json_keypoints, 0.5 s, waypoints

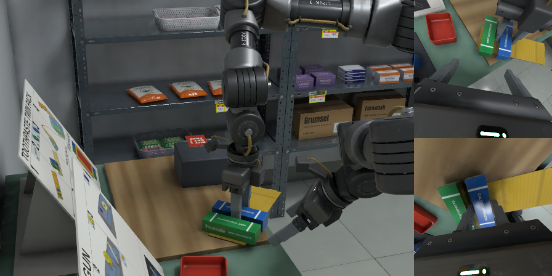R 478 -241 43, 0 0 -100, -71 -70 0, 40. L 436 -120 73, 47 -48 -74, -71 -70 0, 104. Base. Camera 919 713 699, -32 -85 -42, -94 35 2
{"right": {"points": [478.4, -240.3, 163.5, 499.6, -219.9, 43.4, 456.9, -261.8, 43.6]}, "left": {"points": [379.4, -62.8, 162.5, 391.4, -163.7, 73.6, 479.7, -76.7, 73.1]}, "base": [0.0, 0.0, 0.000]}

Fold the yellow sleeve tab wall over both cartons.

{"right": {"points": [475.2, -243.1, 185.6, 495.4, -221.9, 65.4, 454.6, -265.6, 65.7]}, "left": {"points": [379.2, -83.6, 162.1, 392.2, -184.4, 73.0, 479.6, -96.5, 72.7]}, "base": [-0.1, 0.0, -0.001]}
